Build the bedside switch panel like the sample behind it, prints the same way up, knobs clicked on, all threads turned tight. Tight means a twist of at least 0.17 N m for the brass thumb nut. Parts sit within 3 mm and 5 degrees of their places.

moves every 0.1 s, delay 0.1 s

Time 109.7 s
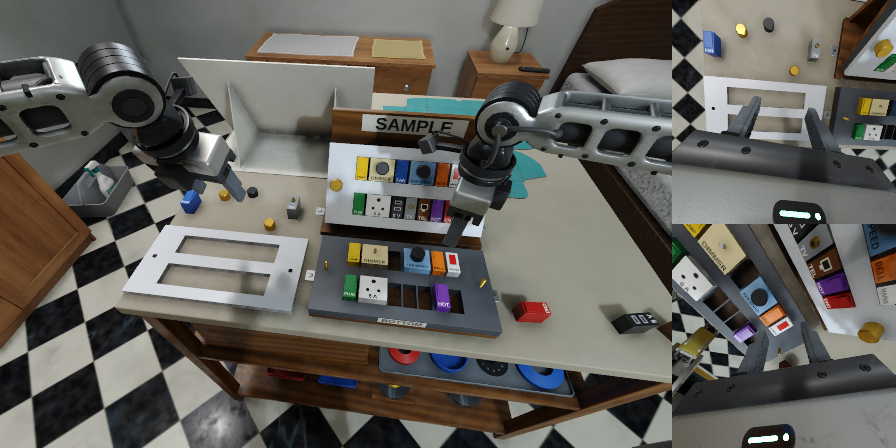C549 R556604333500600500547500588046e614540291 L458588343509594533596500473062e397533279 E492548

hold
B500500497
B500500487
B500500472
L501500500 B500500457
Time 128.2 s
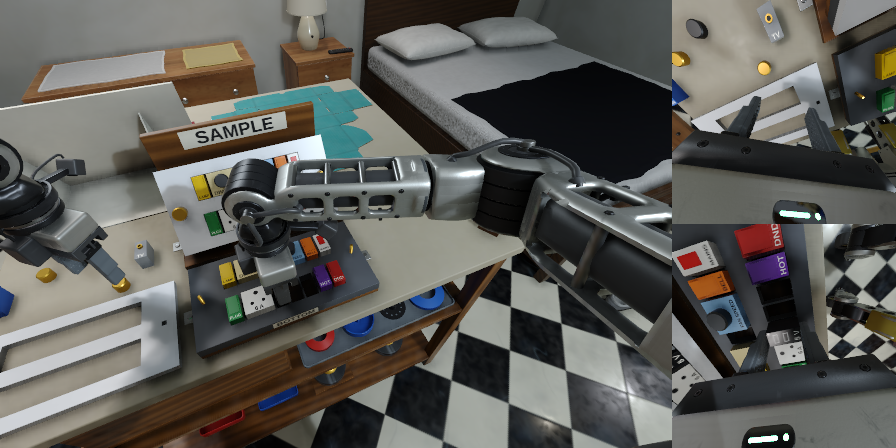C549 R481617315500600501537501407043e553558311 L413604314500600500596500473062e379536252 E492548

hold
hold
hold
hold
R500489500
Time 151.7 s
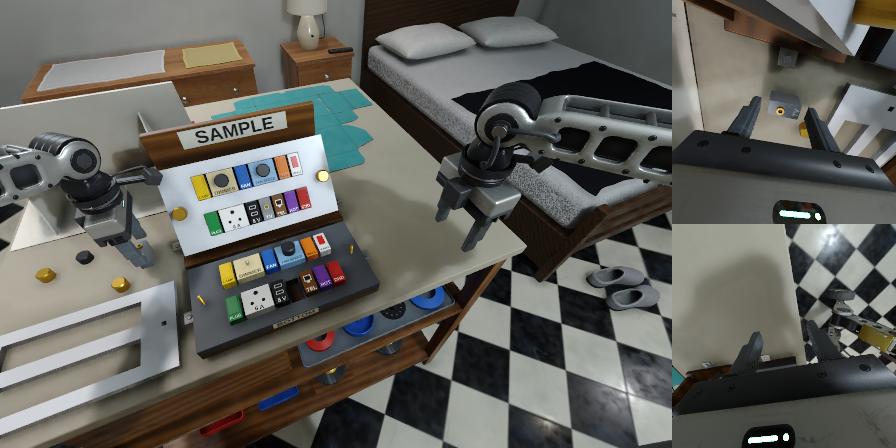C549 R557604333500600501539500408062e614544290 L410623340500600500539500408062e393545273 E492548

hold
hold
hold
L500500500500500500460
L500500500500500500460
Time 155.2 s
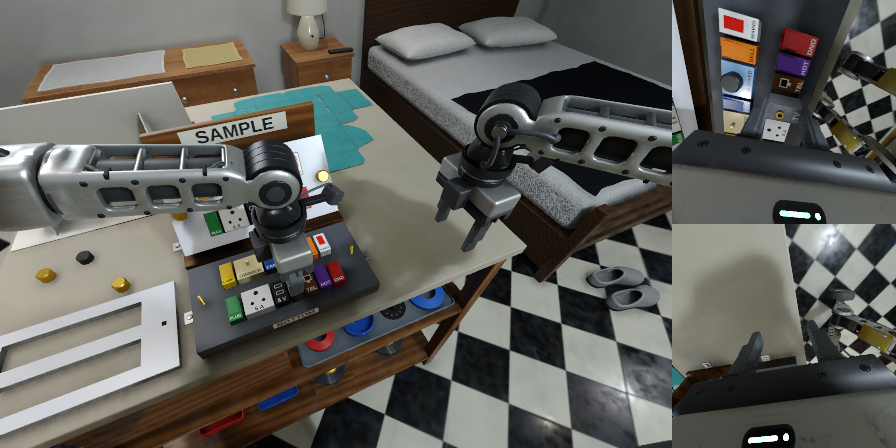C549 R557604333500600501539500408062e614544290 L487613317500600501538501408043e420545293 E492548

L500506500
L500506500
L500506500
L500506500
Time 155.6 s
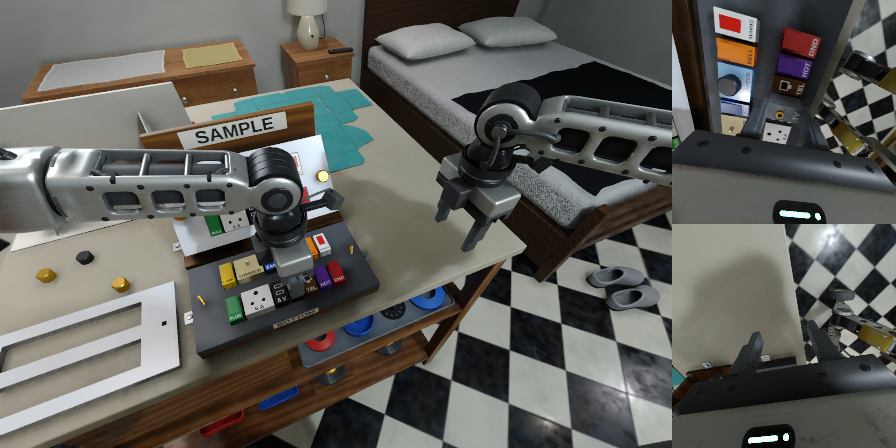C549 R557604333500600501539500408062e614544290 L487615317500600501537501407043e421545293 E492548

L500506500
L500506500
L500505500
L500505500
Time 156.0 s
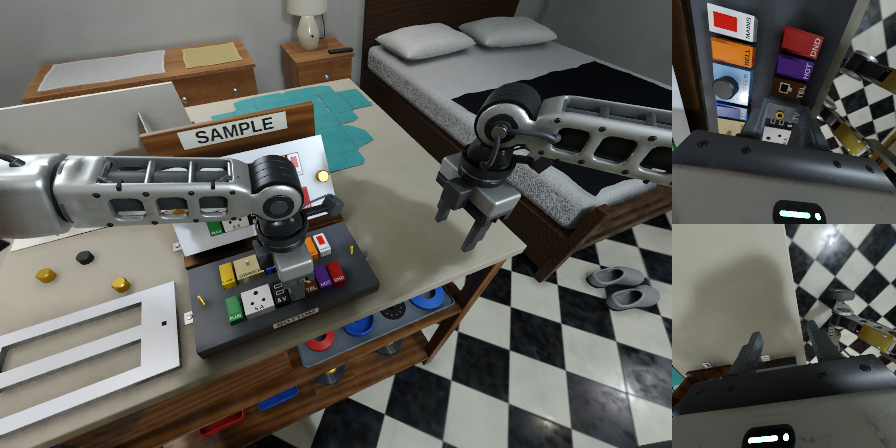C549 R557604333500600501539500408062e614544290 L487618317500600501537501407043e421547293 E492548

L500506500
L500506500
L500506500
L500506500
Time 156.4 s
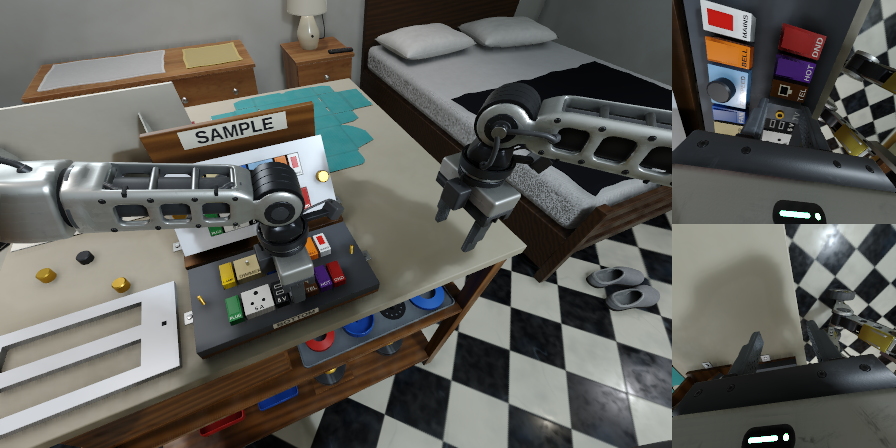C549 R557604333500600501539500408062e614544290 L487620317500600501538501407043e421548293 E492548

L500506500
L500505500
L500503500
hold
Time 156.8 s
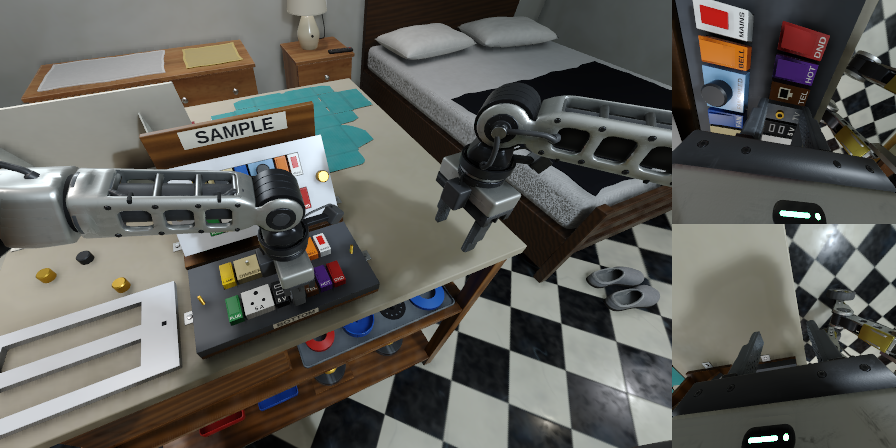C549 R557604333500600501539500408062e614544290 L487623317500600501537501407043e421549293 E492548

hold
L500501500500500500519
hold
hold
hold
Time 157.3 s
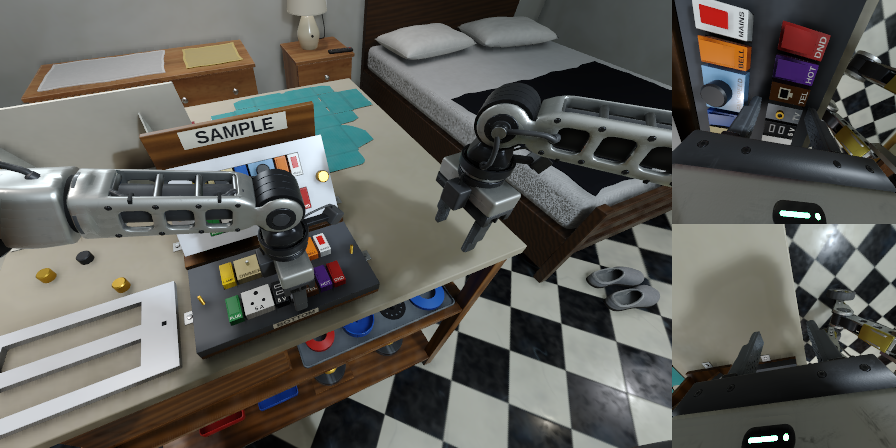C549 R557604333500600501539500408062e614544290 L487623317500600501537501407062e422549293 E492548

L497494499
L492483498
L480477494500499500500
L463479488500497500500
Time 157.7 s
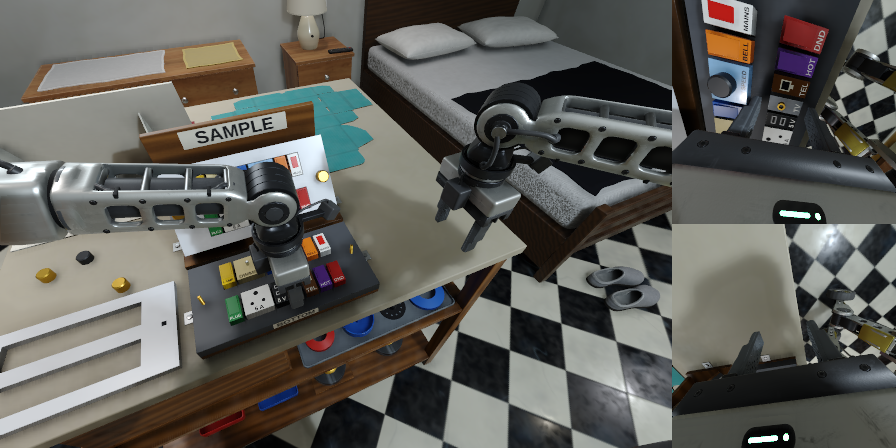C549 R557604333500600501539500408062e614544290 L485618317500600501538501407062e420548293 E492548

L451487483499495500500
L446493482499495500500e453489468
L444498485499495500500e456490464
L443500491500495500500e460492461
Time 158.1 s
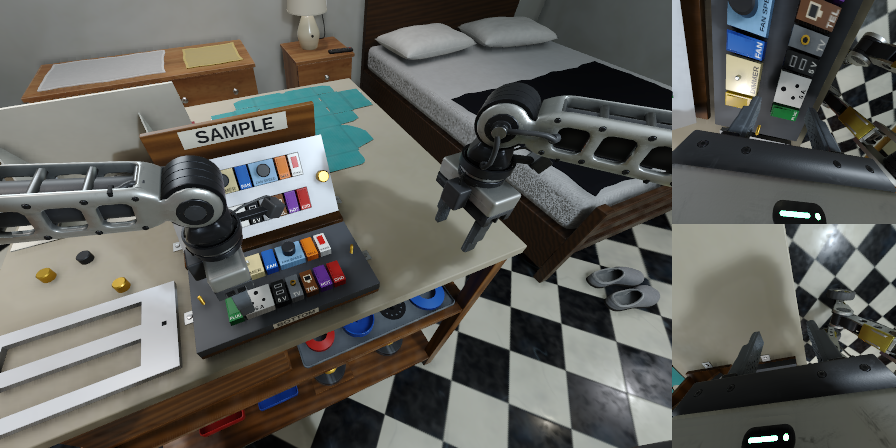C549 R557604333500600501539500408062e614544290 L464613310500600500543500410062e402543283 E492548

L443501499500495500500e468494463
L444500507500495501500
L445500514499494501500
L446500520499494500500
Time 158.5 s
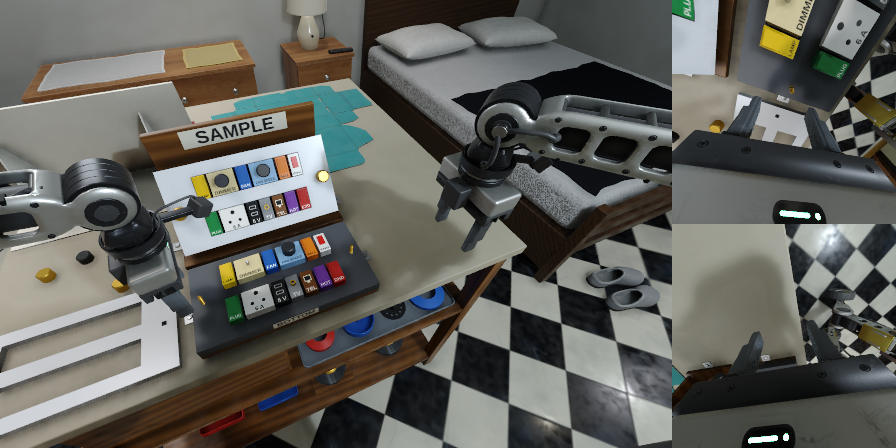C549 R557604333500600501539501408062e614544290 L440613311500600500550500414062e388540267 E492548

L447500524500495500500
L448500525500495500500
L448501525500495501500
L448501525500495501500e500498500
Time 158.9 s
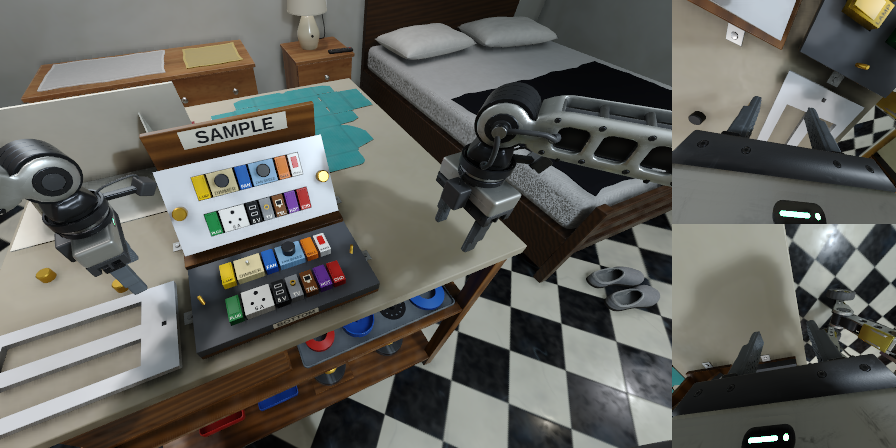C549 R557604333500600501539500408062e614544290 L418613321500600499557499418062e383539260 E492548

L448500525500495500500e502497504
L448499526500495500500
L448501526500495501500
L448503525500495501500
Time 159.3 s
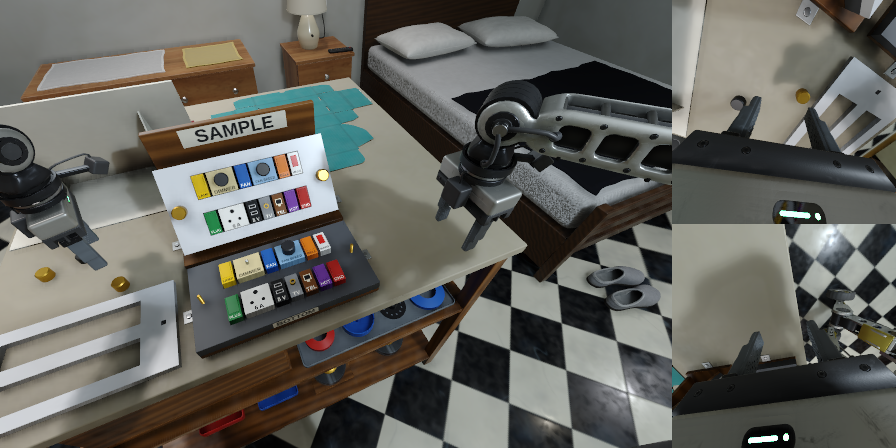C549 R557604333500600501539501408062e614544290 L396613332501600499563499422062e385538262 E492548

L455506522501495501500
L467510516
L481510510
L492505504500499500500
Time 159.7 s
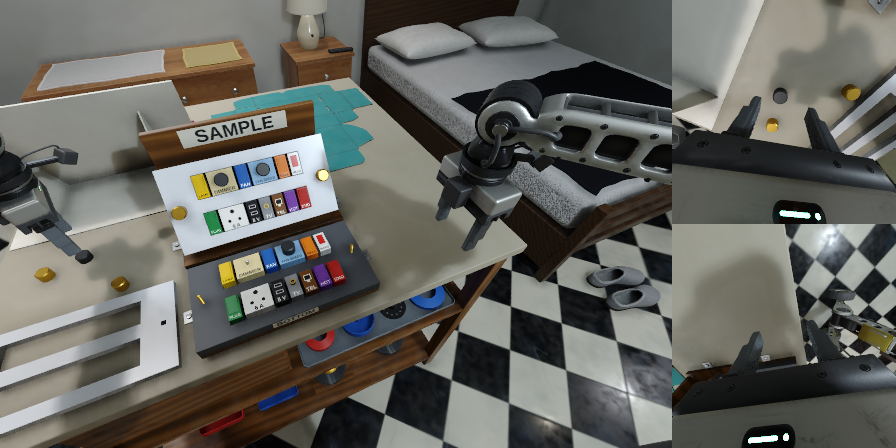C549 R557604333500600501539501408062e614544290 L379616340500600499567499426062e390542270 E492548

L498501501
hold
hold
L501508499501500501484
L501516497
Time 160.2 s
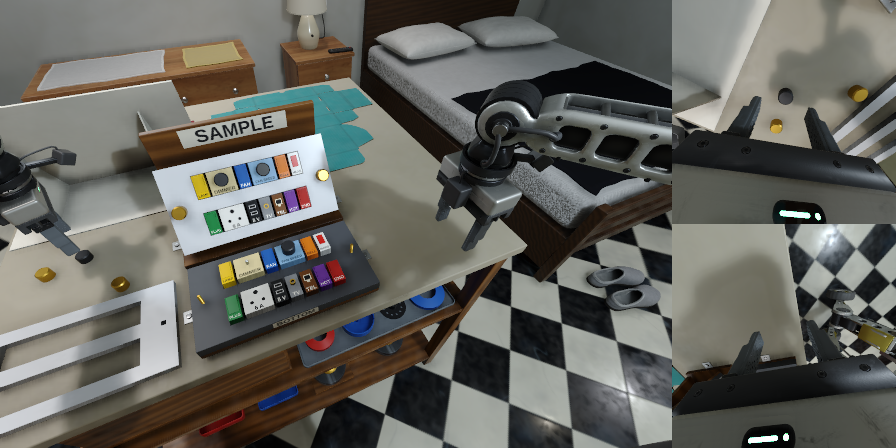C549 R557604333500600501539500408062e614544290 L378616340501600499567499426062e392543272 E492548

L501522497
L500523499
L501520500
L500515500
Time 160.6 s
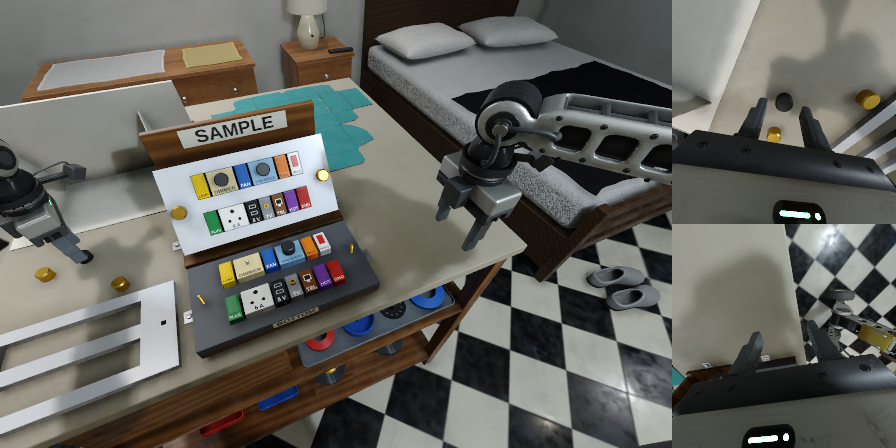C549 R557604333500600501539500408062e614544290 L378625340500600500567500426046e393547272 E492548

L500508500
L500503500
hold
hold
L500500500500500500460
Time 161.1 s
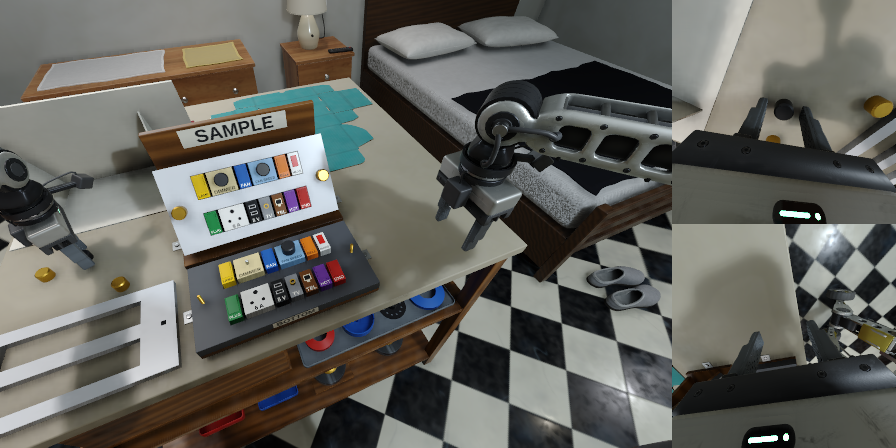C549 R557604333500600501539500408062e614544290 L378629340500600500567500426046e394550273 E492548

L500500500500500500460
L500500500500500500469
hold
L501493500e498492499
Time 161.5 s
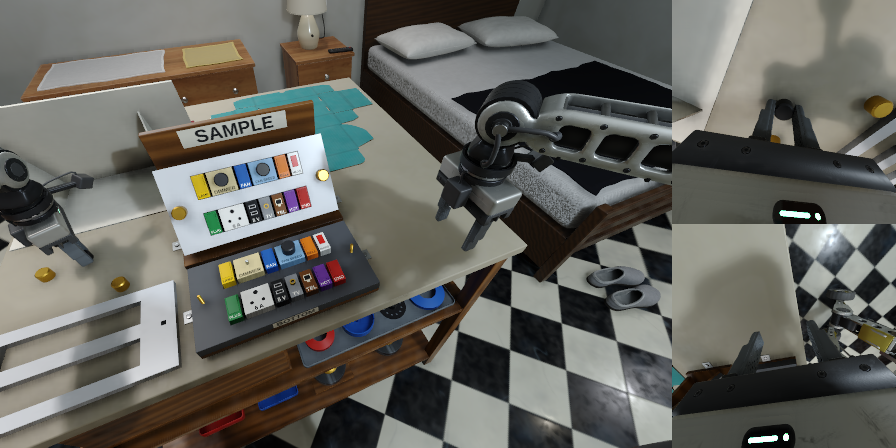C549 R557604333500600501539500408062e614544290 L378629340500600500567500426025e394550273 E492548

L502480499
L510466496
L522459491
L536462486
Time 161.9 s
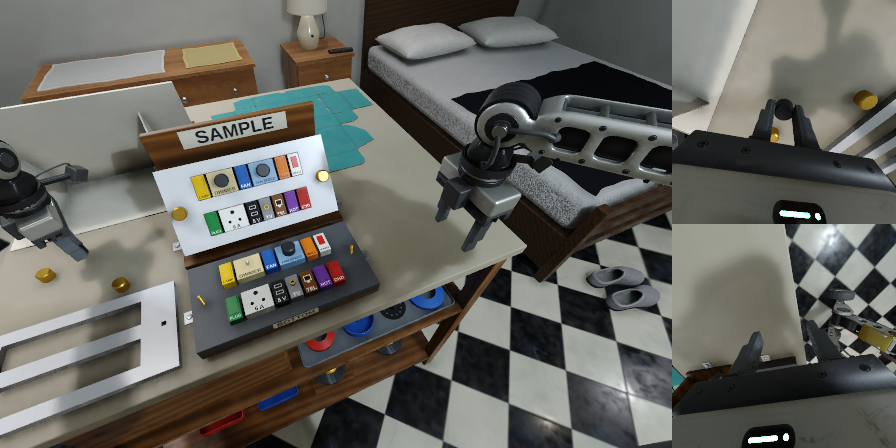C549 R557604333500600500539500408062e614544290 L380622339500600501567501426025e391545270 E492548

L547475482
L554488479
L556496478e495494492
L557499479e499495499
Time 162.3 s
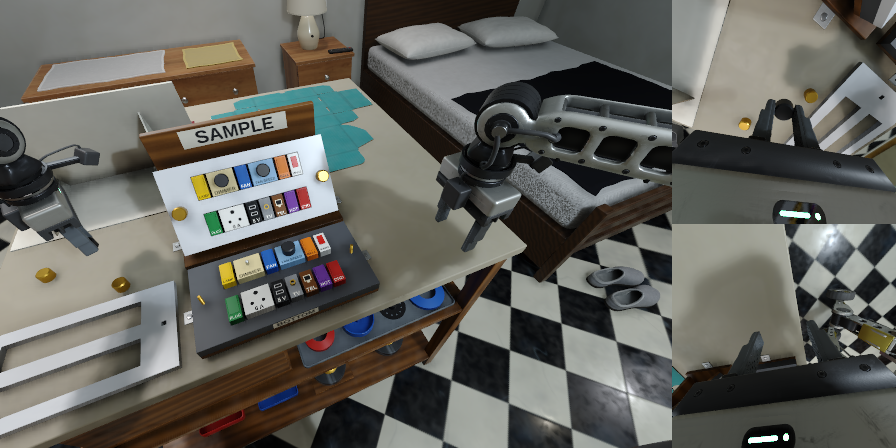C549 R557604333500600500539500408062e614544290 L398610332499600501568501426025e384539262 E492548

L558501480e503497506
L560501484
L560500489
L560500496
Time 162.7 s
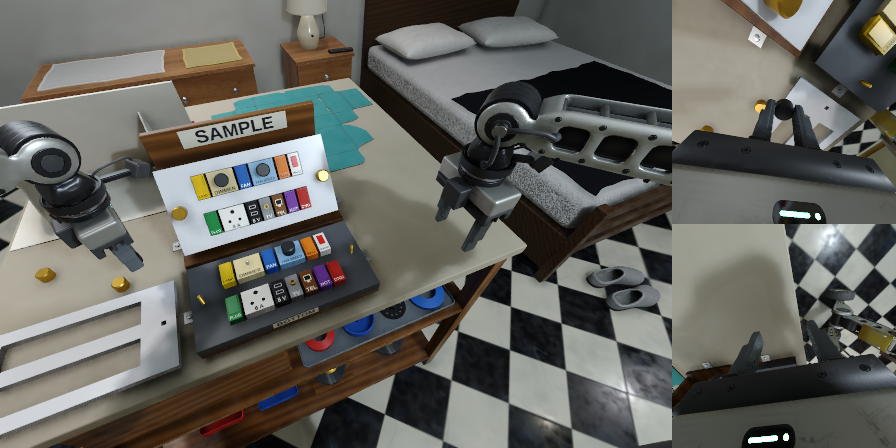C549 R557604333500600501539500408062e614544290 L422610323499600501568501426025e385537264 E492548

L560501504
L559501510
L559502514e537503538
L551505514
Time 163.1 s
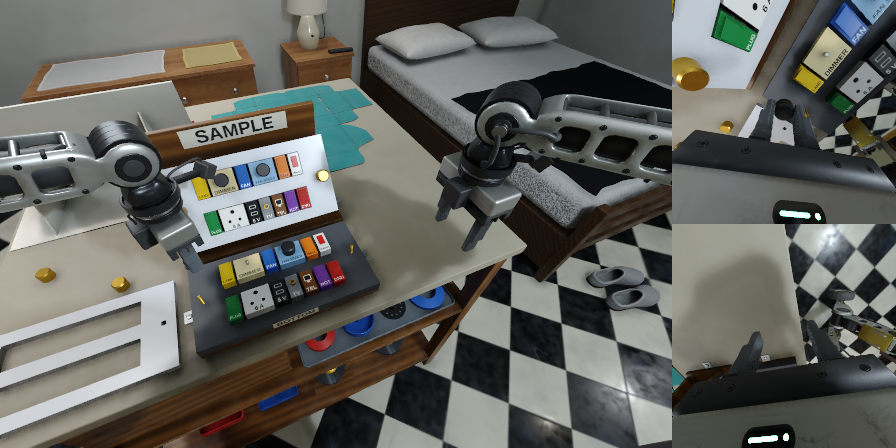C549 R557604333500600501539500408062e614544290 L448610324499600500567501426025e395539277 E492548

L537509511
L521510506
L509505503500500499500
L502501501
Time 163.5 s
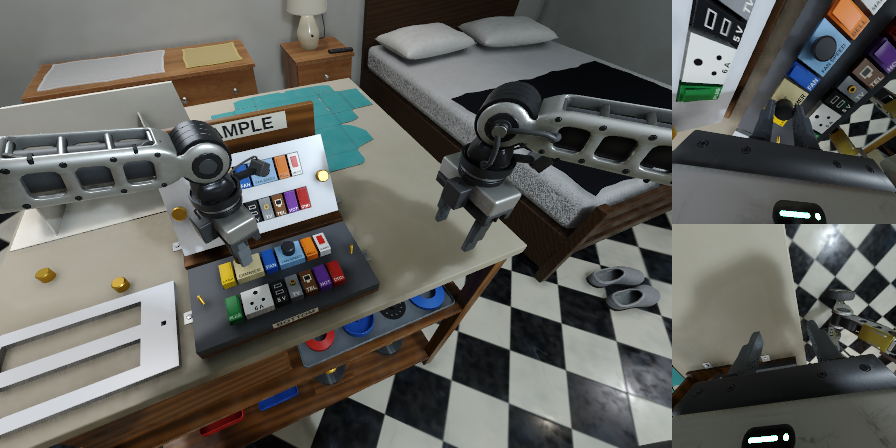C549 R557604333500600501539500408062e614544290 L464613328499600500567501426025e407542287 E492548

hold
hold
L499501500
L499504500
L499506500
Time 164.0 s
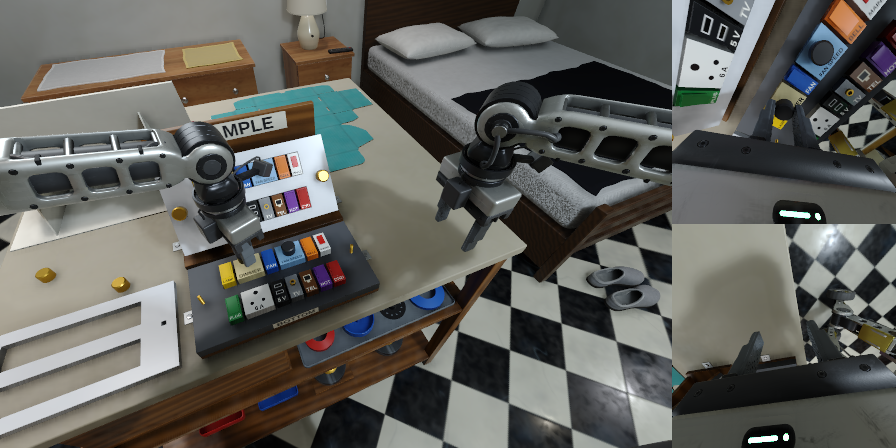C549 R557604333500600501539500408062e614544290 L465613328500600500567500426025e408542287 E492548

L500506500
L500506500
L500506500
L500506500
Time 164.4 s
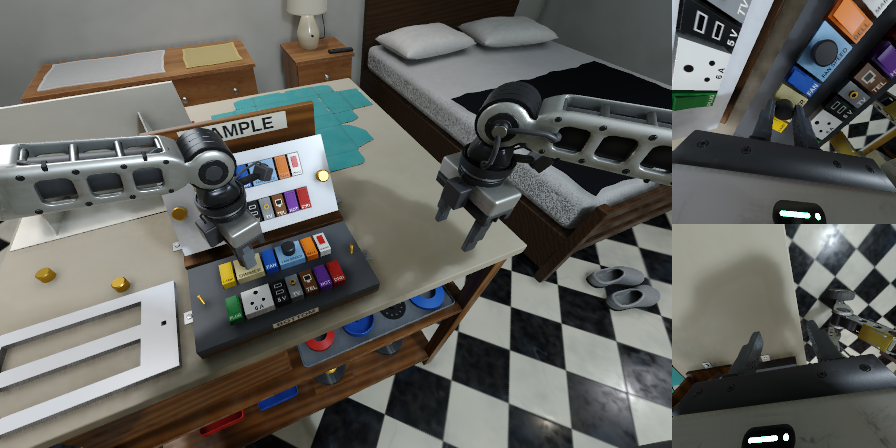C549 R557604333500600501539500408062e614544290 L465616328500600500567500426025e408543287 E492548

L500506500
L500504500
hold
hold
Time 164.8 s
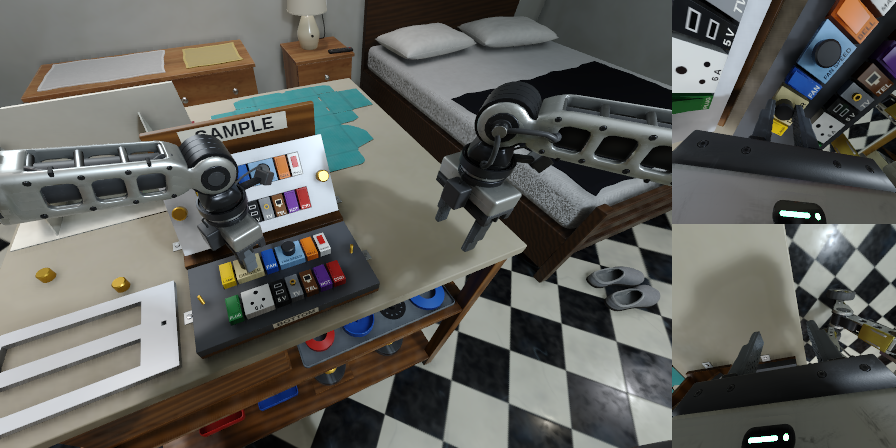C549 R557604333500600501539501408062e614544290 L465618329500600500567500426025e408544287 E492548

L500506500
L500509500
L500513500
L499516500
L499518500
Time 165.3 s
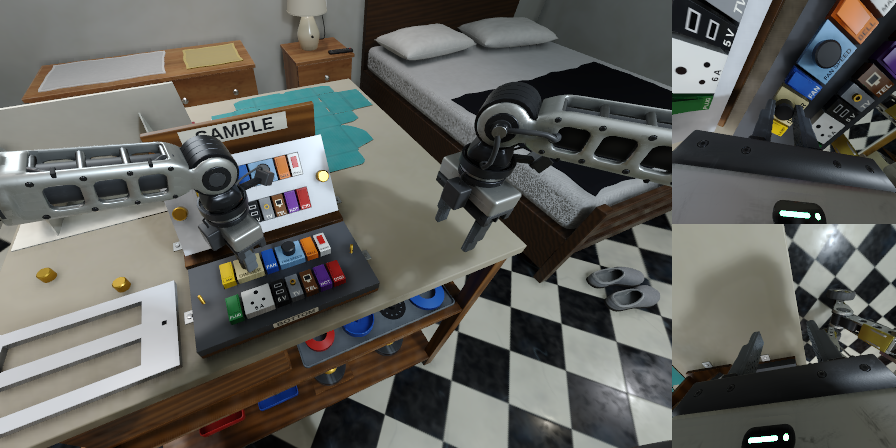C548 R557604334500600501539501408062e614544290 L465618329500600501567500426025e408545288 E492548

L499520500
hold
L499515499
L499508499
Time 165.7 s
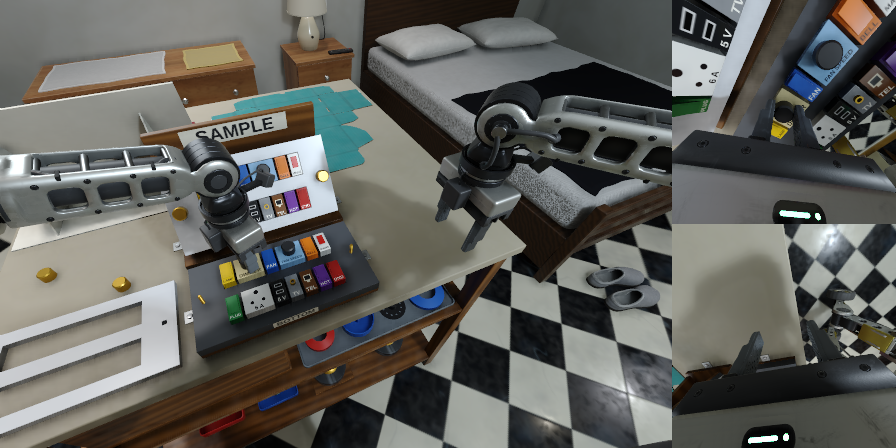C548 R556604334500600501539501408062e614544291 L465619329500600501567500426025e409545288 E492548

L499500499
L499499499
L499498500
hold
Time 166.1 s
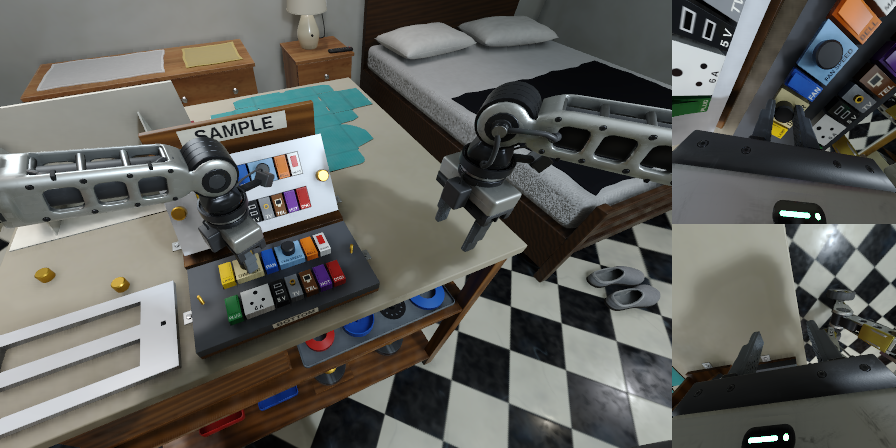C549 R557604333500600500539500408062e614544290 L465619328500600500567500426025e408545287 E492548

L499499500
hold
L499500500500500501521
hold
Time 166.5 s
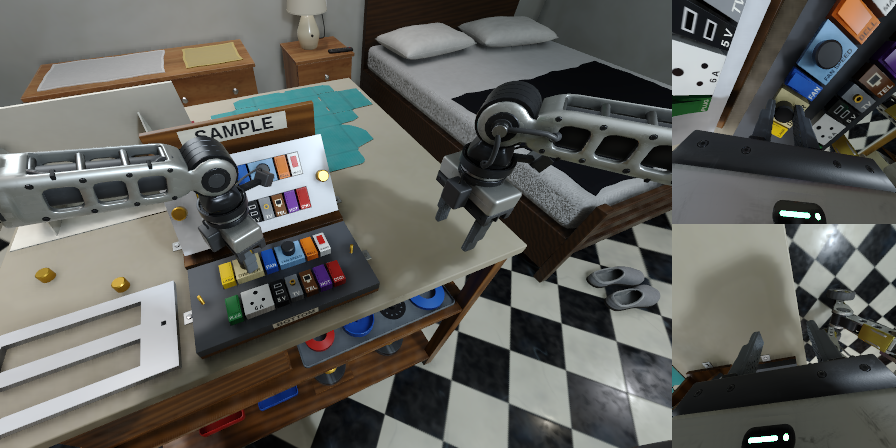C549 R557604333500600501539500408062e614544290 L465619328500600500567500426027e408545287 E492548

hold
hold
L500498499
L497488498e495490498
L490479495500501500500
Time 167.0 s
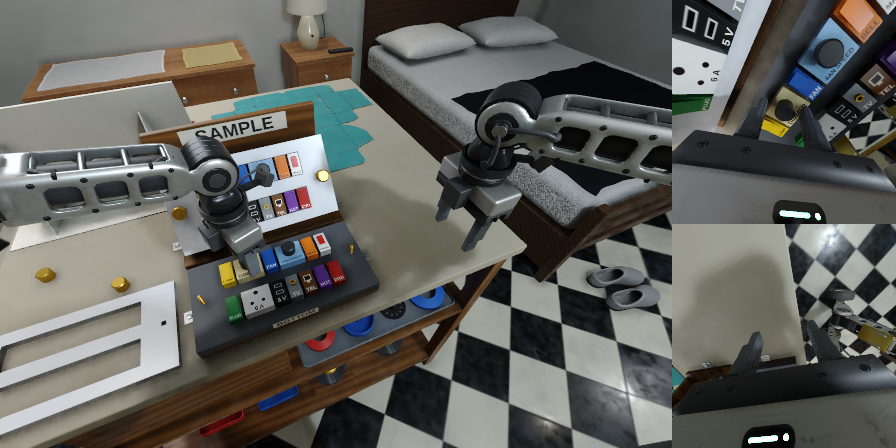C549 R557604333500600501539500408062e614544290 L464618328500600500567500426046e408545287 E492548

L476477486500503500500
L462482477499506500500
L454490473500507500500
L452497472500507500500
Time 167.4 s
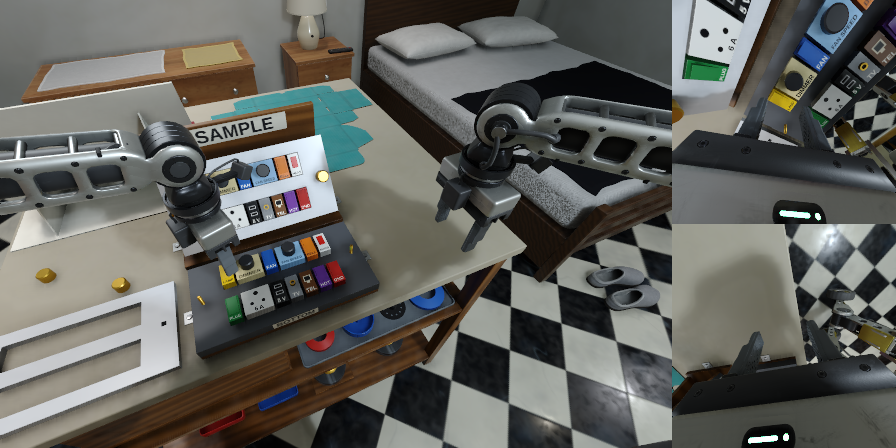C549 R557604333500600500539500408062e614544290 L455610323500600500564500423046e399539280 E492548

L452500472499508500500e467495457
L452501472499508500500e472493457
L452501472500508500500
L452500472500508501500
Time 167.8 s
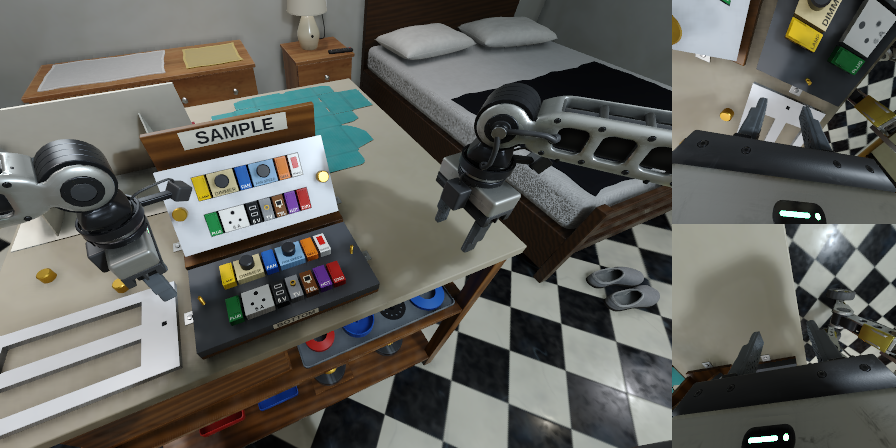C549 R557604333500600501539500408062e614544290 L434609311500600500555500416046e384537262 E492548

L451499472500508501500
L452501472500507500500
L452505472499507500500
L455509474499507501500
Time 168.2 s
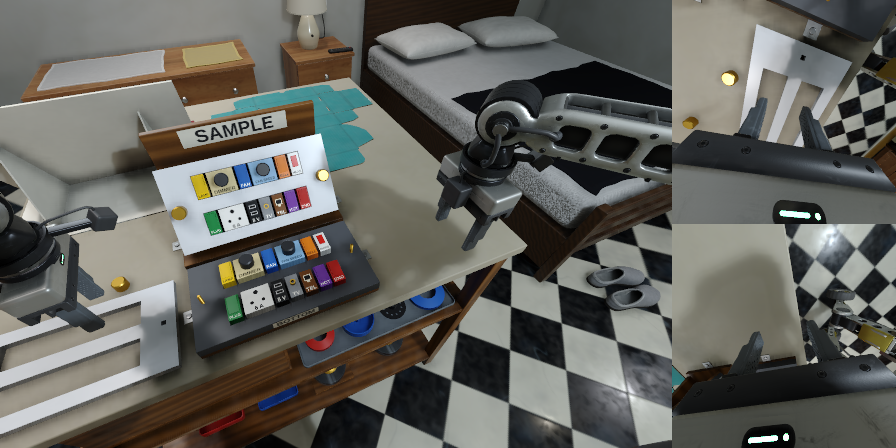C549 R557604333500600501539501408062e614544290 L414609299500600501545501411046e376536240 E492548

L467516481500505501500
L482519489500503500500
L492513496
hold
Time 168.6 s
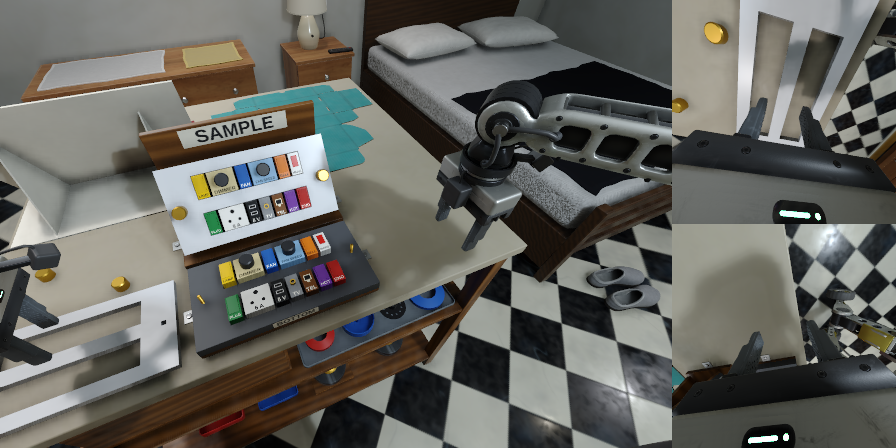C549 R557604333500600501539501408062e614544290 L399615291500600500538500408046e375536228 E492548

hold
L501500500
hold
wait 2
L501500501
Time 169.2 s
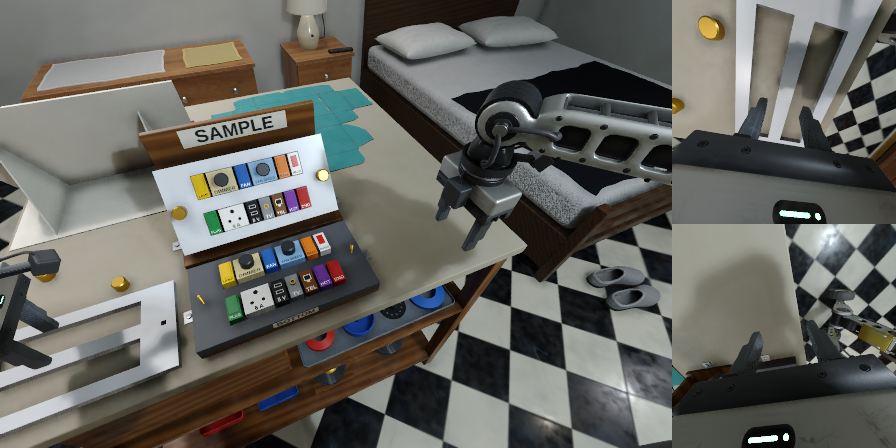C549 R557604333500600501539500408062e614544290 L399616291499600500538500407046e375536228 E492548

hold
hold
hold
L500508499
L500516498
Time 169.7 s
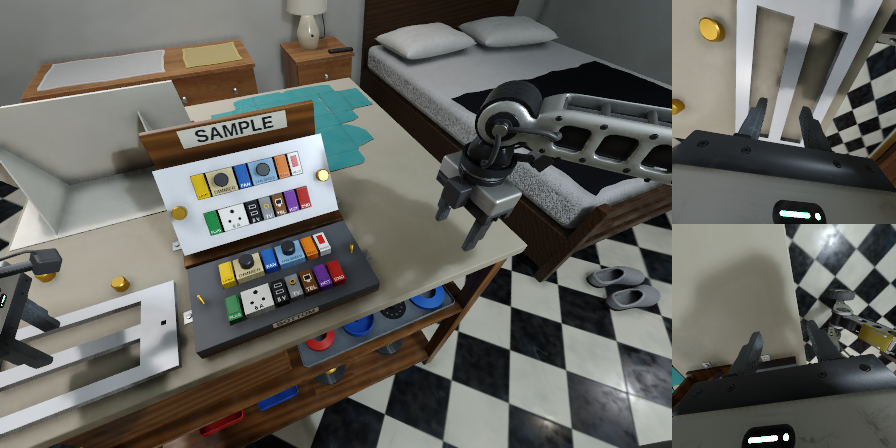C549 R557604333500600501539500408062e614544290 L399616291499600500538500407046e375536228 E492548

L500522499
L500522500
L501519500
L500515499
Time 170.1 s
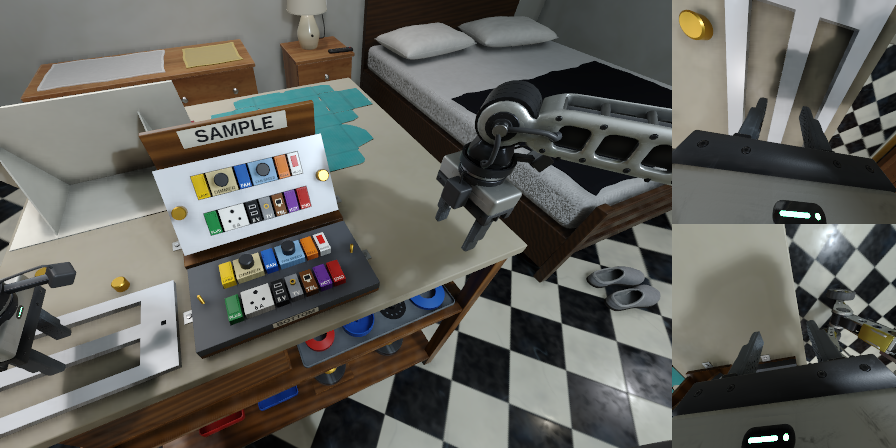C549 R557604333500600501539500408062e614544290 L399624291500600500538500407046e375538231 E492548

L500509500
L500503500
hold
hold
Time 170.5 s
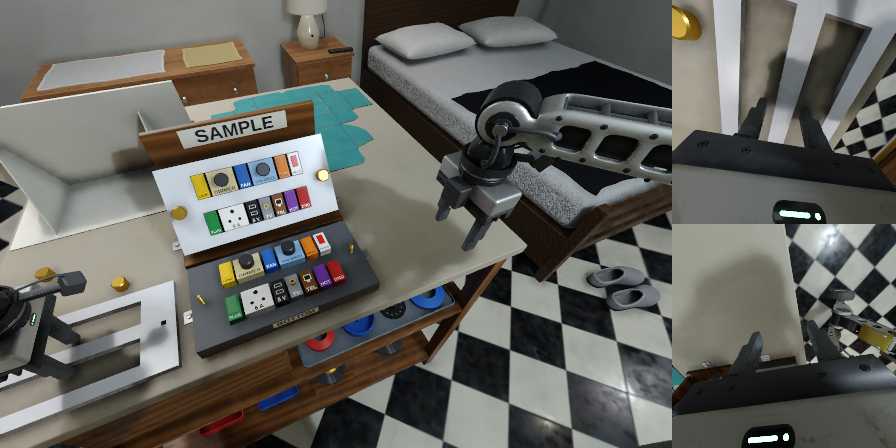C549 R557604333500600501539500408062e614544290 L399628291499600500538500407046e375539232 E492548

hold
hold
L499500500
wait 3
L500500500500500500460
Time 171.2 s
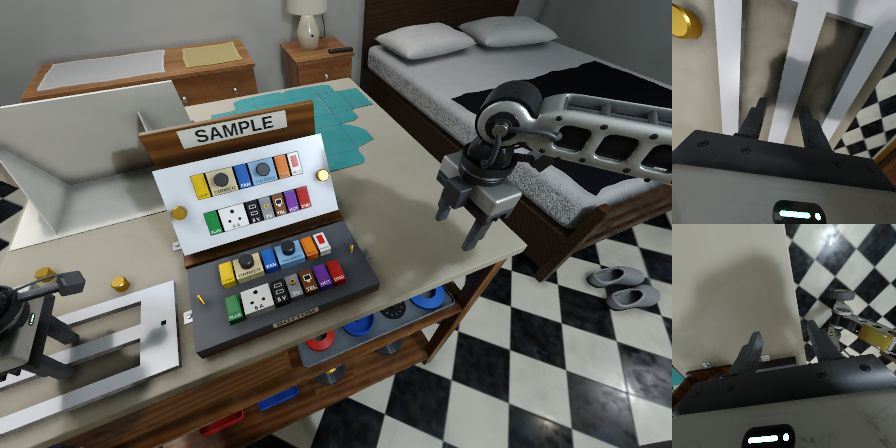C549 R557604333500600501539500408062e614544290 L399628291499600500538500408046e375539232 E492548

L500500500500500500460
L500500500500500500460
L500500500500500500490
L500492500500500500490
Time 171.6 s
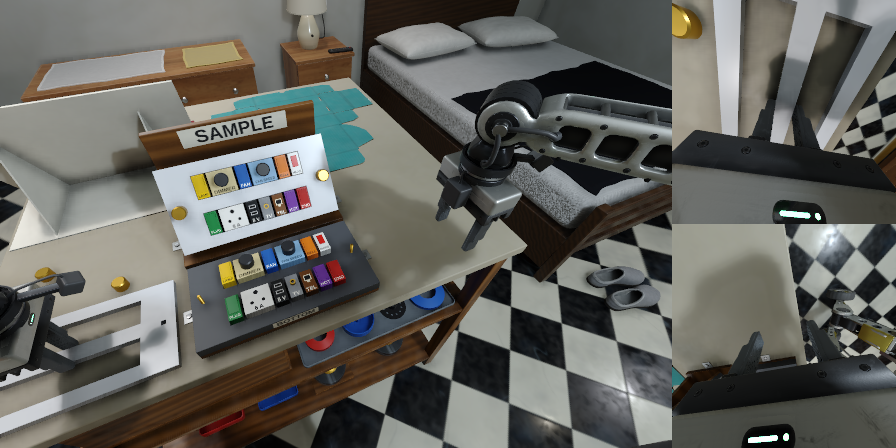C549 R557604333500600501539500408062e614544290 L399628291499600500538500408025e375539232 E492548

L500479500500500500490
L506465503
L516454507e499491498
L530458513e500492513
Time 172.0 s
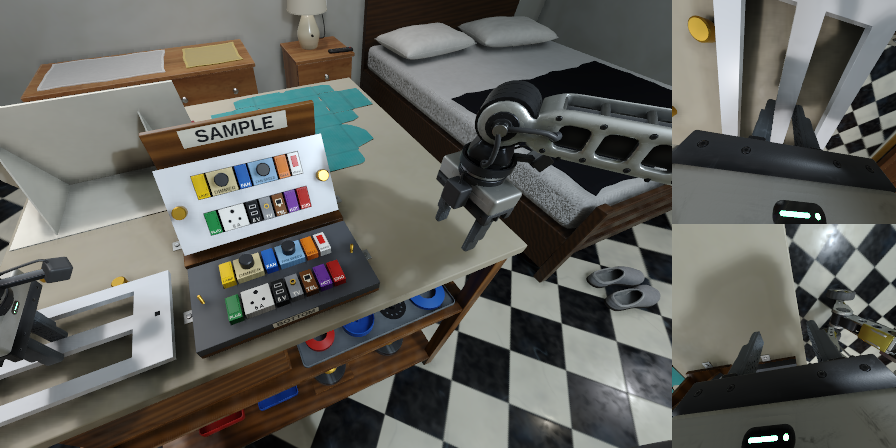C549 R557604333500600501539500408062e614544290 L401618291499600500538500408025e375537229 E492548

L544473519e502495531
L553489522e507499547
L556496523500501499500
L556499523
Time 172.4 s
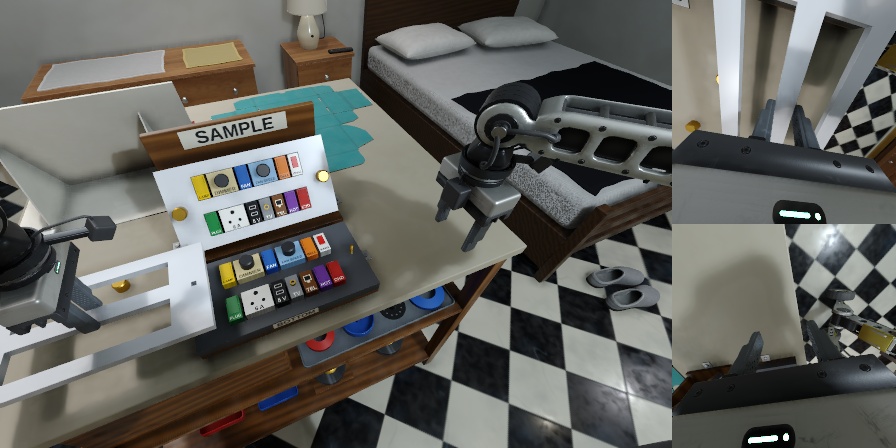C549 R557604333500600501539500408062e614544290 L420608299499600500538500408025e376536241 E492548

L556500523
L556500524
L556500524e532502552
L556499524e536501549
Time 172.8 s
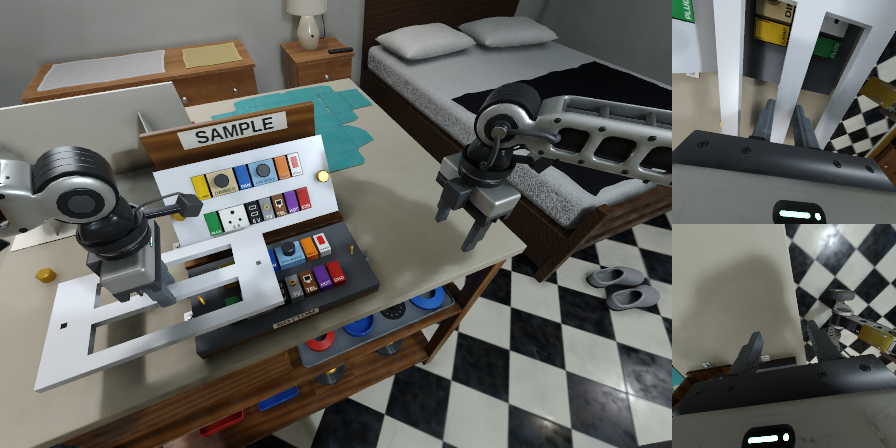C549 R557604333500600501539500408062e614544290 L444608309500600500538500407025e385538264 E492548

L556499523e540502545
L556500523e542504540
L556501523e547505537
L548504520e542508528
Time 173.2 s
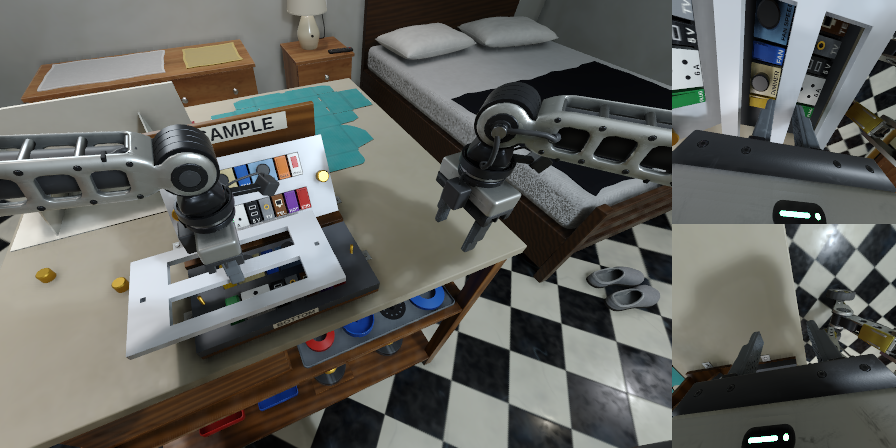C549 R557604333500600501539500408062e614544290 L467608319500600500538500407025e403538284 E492548

L535508515e532509518
L520509509e518506509
L508505504e508502504
hold
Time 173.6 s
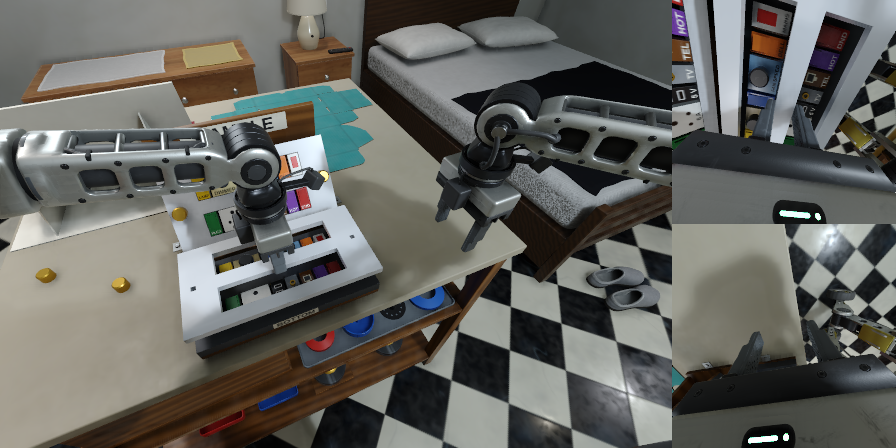C549 R557604333500600501539500408062e614544290 L481612324500600500538500407025e417542292 E492548

L500499500
hold
L499501499
L499503499500499500500
L499504499
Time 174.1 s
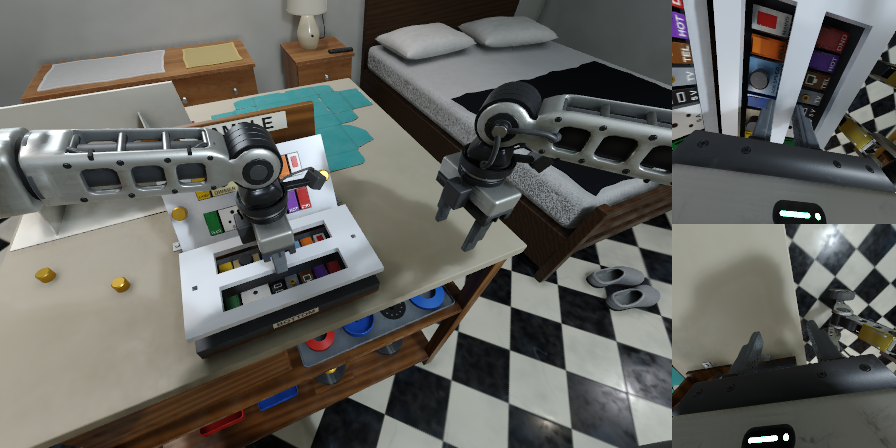C549 R557604333500600501539500408062e614544290 L481612324500600500537500407025e417542292 E492548

L499505500
L500506500
L500506500
L500505500
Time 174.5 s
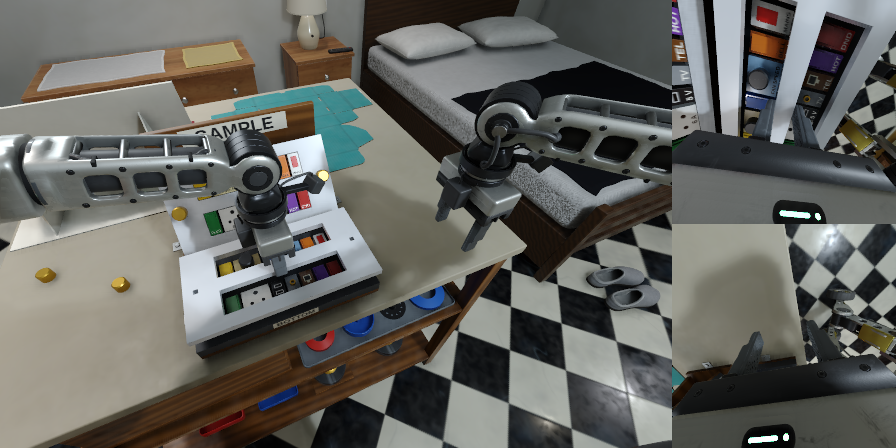C549 R557604333500600501539500408062e614544290 L480614324500600500538500408025e417543292 E492548

L500505500
L500505500
L500505500
L500505500
